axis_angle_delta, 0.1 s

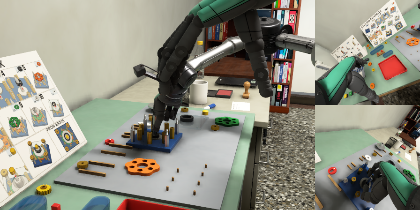R 620 -218 50, 24 8 -97, 25 -97 -2, 16, tips 17 25 106, 17 68 108, 6 43 70, -10 42 59, -22 42 55. L 423 292 307, 0 0 -100, -100 0 0, 96, tips 15 12 123, 21 -106 124, 4 -106 125, -13 -107 122, -28 -104 102. Base. Camera 401 732 408, 21 -94 -28, -98 -22 1

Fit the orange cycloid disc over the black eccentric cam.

right position: -0.1 0.0 3.5; rotation: 0.25 0.73 -0.63 0.1; thumb: 0.0 0.0 0.0; index: 0.0 0.0 -0.1; middle: 0.0 0.0 0.3; ring: 0.0 0.0 0.2; little: 0.0 0.0 0.2
left position: 0.0 0.0 0.0
base: 0.0 0.0 0.0
